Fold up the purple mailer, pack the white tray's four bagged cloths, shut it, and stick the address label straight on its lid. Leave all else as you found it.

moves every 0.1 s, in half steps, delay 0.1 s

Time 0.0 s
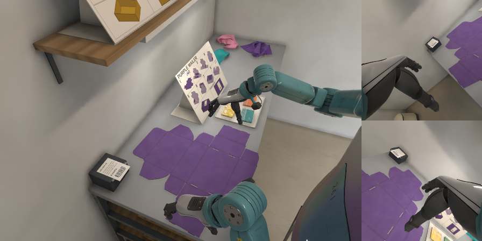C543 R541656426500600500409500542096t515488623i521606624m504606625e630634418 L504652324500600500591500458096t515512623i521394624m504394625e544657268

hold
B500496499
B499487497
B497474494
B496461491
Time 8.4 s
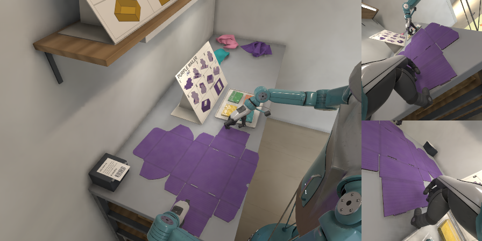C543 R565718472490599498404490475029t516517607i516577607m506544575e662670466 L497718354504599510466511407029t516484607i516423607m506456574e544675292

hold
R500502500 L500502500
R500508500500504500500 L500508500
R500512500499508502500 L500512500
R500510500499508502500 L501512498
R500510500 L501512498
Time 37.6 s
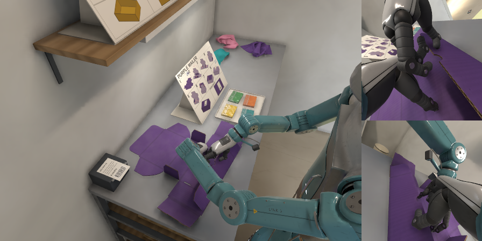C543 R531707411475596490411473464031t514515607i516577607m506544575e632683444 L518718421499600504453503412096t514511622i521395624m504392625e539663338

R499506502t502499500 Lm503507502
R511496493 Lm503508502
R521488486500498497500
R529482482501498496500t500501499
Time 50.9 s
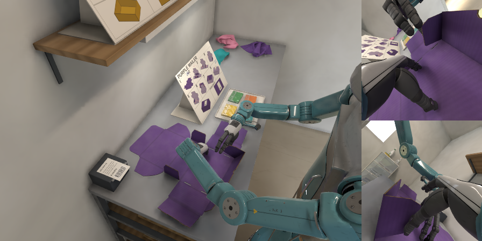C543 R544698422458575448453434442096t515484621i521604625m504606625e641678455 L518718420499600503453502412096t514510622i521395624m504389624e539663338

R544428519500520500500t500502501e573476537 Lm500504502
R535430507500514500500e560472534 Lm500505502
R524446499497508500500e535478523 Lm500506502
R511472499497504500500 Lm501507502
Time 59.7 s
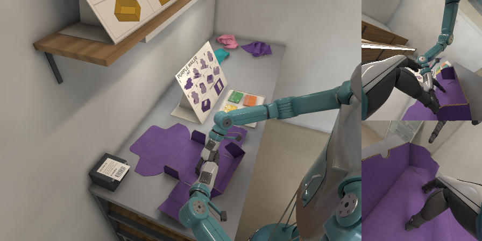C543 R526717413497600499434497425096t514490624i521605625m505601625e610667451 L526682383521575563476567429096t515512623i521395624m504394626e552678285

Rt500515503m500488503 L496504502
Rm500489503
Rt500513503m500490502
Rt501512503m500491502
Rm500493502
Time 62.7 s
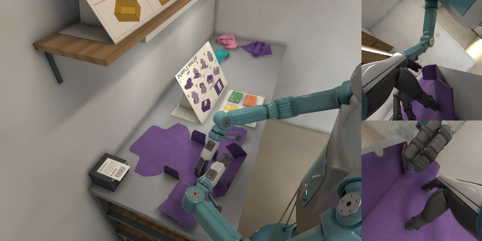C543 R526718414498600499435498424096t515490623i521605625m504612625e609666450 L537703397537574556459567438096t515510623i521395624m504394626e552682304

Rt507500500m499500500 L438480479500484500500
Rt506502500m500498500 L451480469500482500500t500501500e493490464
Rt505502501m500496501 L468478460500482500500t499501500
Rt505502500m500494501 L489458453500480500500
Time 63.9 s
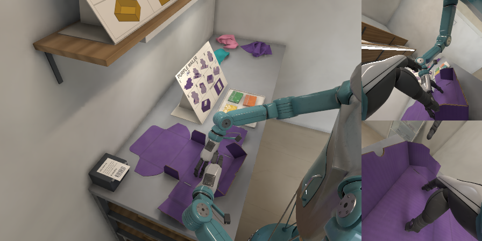C543 R526718413498600500435499424096t515489622i521605624m503614624e609666450 L528682381522574563476567430096t515512623i521395624m504394626e553678282

Rt505505501m501481503
Ri500499500m501481503
Rm502480503
Rt504505501m501480503 L499502502
Rm501480503
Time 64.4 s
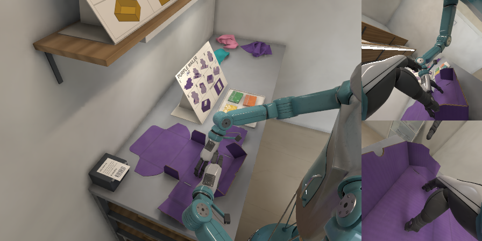C543 R526718413498600500435498424096t516489622i521606624m504610624e609666450 L528682381522574563476567430096t515512623i521395624m504394626e553678282

Rm501480503
hold
hold
Rm502483503
hold
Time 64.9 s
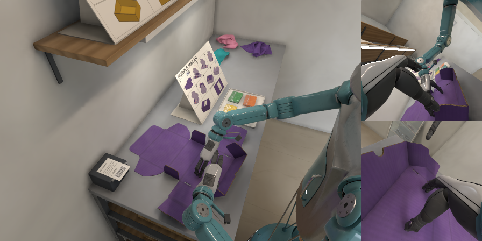C543 R525718414497600499435497424096t516489622i521606624m504604625e609666450 L528682381522574563476567430096t515512623i521395624m504394626e553678282

hold
Rm502486503
Rm502487503
hold
Rm501488502
Rm501489502
hold
Rm502490502
hold
Rm502491502
hold
Rm501492502
hold
Rm501493502
hold
Rm501494502
hold
Rm502494502
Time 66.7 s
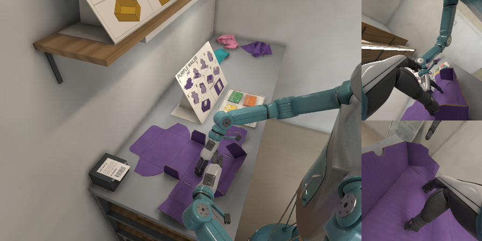C543 R526717414497600499435497424096t516490622i521606624m504605626e610666450 L529682381522574563476567430096t515512623i521395624m504394626e553678282

Rm502495502
hold
Rm501496502
hold
hold
Rm501496502
Rm501497502
hold
hold
Rm501498501
hold
hold
Rm501498502
hold
Rm501499502
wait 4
Rm501499502
Rm501500502
hold
Rm501500501
hold
hold
hold
Rm501501501
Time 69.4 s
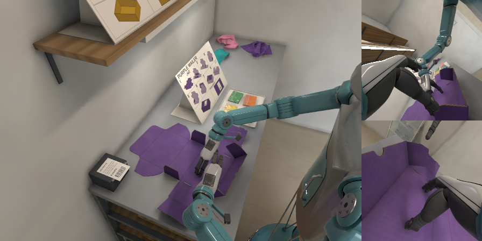C543 R526717414497600499435498424096t516491622i521606624m504606625e610666451 L529682381522574563476567430096t515512623i521395624m504394626e553678282

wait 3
L489504504496500502500t500496501i500509501m500505499
L478506508492502504500t500490501i500514501m500510499
L466506511485504506500t500489501i500514501m500512500
L457508512481506508500t499487500i500512500m500513500
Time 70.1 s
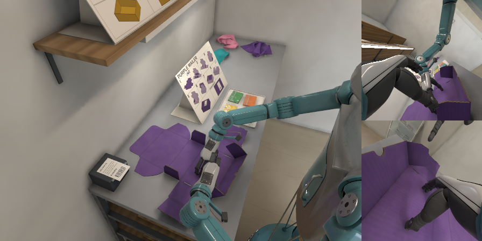C543 R526717414497600499435498424096t516491622i521606624m504606625e610666450 L526683382521577560474563427087t516505624i521406625m504401625e551677283

L453508511478506508500t499488500i500512500m500513500
L454508513478506508500t500488500i500511500m500512500
L455508515479506507500t500487500i500512500m500512500
Rm501502502 L455508515479506507500t500489500i500512500m500512500
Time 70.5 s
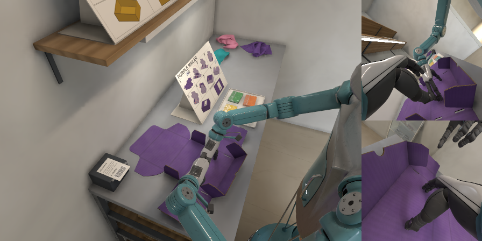C543 R526717414497600499435498424096t516491622i521606624m504606625e610666451 L517684384518587546467550420057t515491624i521420625m504416625e541672290

L455508515480506510500t500490500i500505500m500512500
L455510515480506510500t500491500i500505500m500505500
Rm501502501 L455512518480506510500t500497500m500505500
L454512522480506510500t500497500
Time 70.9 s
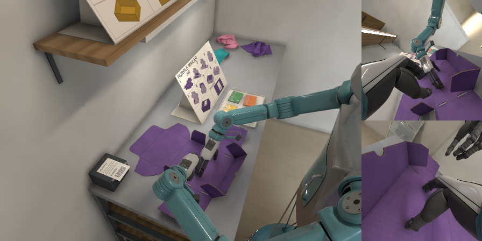C543 R526717414497600499434497424096t516491622i521606624m504606626e610666451 L506687387514594530459533415034t515478624i521430626m504428625e531664302

L456512527480506512500i500502500m500501500
L458514531482506514500t501492499i500505499m500502500
L460516535482504514500t500499500i500501500m500501500
L462518536484504513500t500499500i500498500m500501500
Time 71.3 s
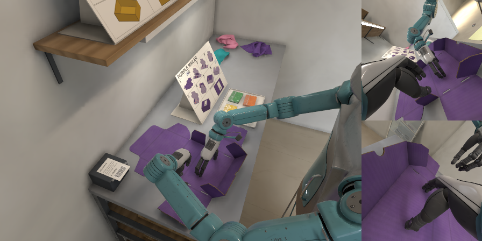C543 R526717414497600499434497425096t516491622i521606624m504606626e610666451 L497689393506599516453517413026t516474624i521434625m504431625e526656315

Rm500502500 L463518537486504514500t500502500m500499500
L466520537486504514500t500501500
L474522530489504511500
L481526521491502508500
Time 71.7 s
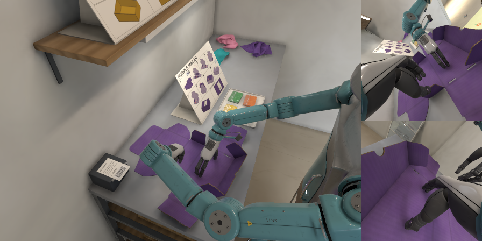C543 R526717414497600499435498424096t516491622i521606624m504606625e610666451 L491693399497600507449505414030t515475624i521431625m504431625e525651325

L487526513
L492526507499500502500
L496526502
Rm501502501 L499524502
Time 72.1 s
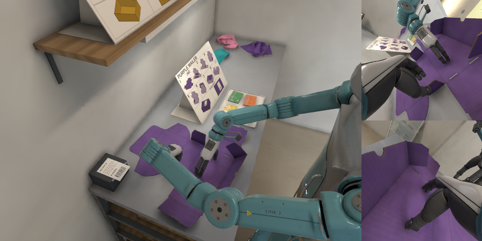C543 R526717414497600499435498424096t516491622i521606624m504606625e609666450 L489698401494600504449501414030t515475624i521431625m504430625e526648331

L499516502
hold
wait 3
Rm501503502
hold
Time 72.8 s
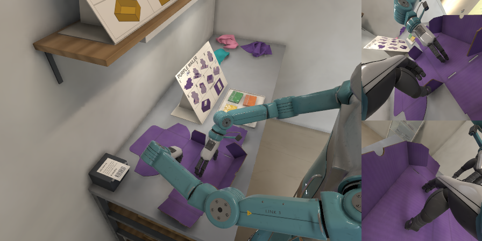C543 R526717414497600499435498424096t516491622i521606624m504606625e609666450 L489700401494600504449501414030t515475624i521431625m504430625e526649332

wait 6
Rm500503500
hold
hold
hold
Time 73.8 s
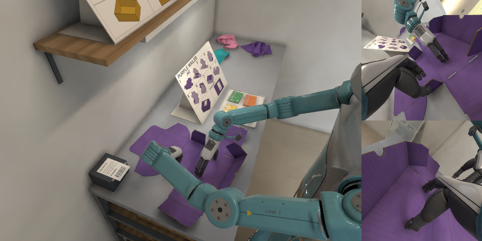C543 R526717414497600499435498424096t516491622i521606624m504606625e610666451 L489700401494600504449501414030t515475624i521431625m504430625e526649332

L496514502t500495500i500505500m500505500
L496524502
L499528502i500505500m500505500
L500526503t500496500i500505500m500505500
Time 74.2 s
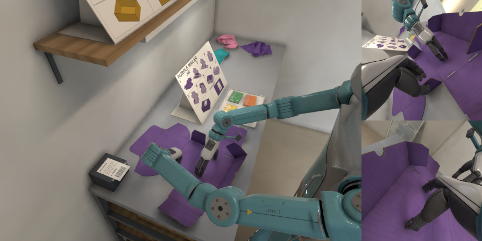C543 R526717414497600499435498424096t516491622i521606624m504606625e610666451 L489703401494600504449501414022t515471624i521435625m504435625e527649333

L499518502t500499500i500502500m500501500
Lt501489497i500507498m500503499
Lt499500500i500501500m499500500
Lt500493498i500505498m500503499
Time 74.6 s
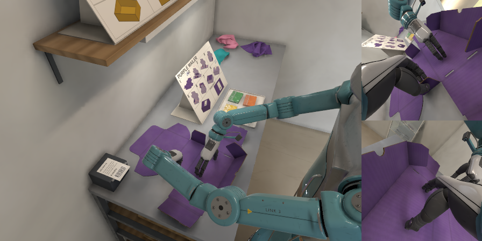C543 R526717414497600499435498424096t516491622i521606624m504606625e610666451 L490706402494600504449501414011t516465623i521440625m504438625e528650333

Lt501489496i499508497m500505498
Lt501486495i499510497m501506498
Rm501503501 Lt501492497i500505498m500503499
Lt500502501i500500501m500499501
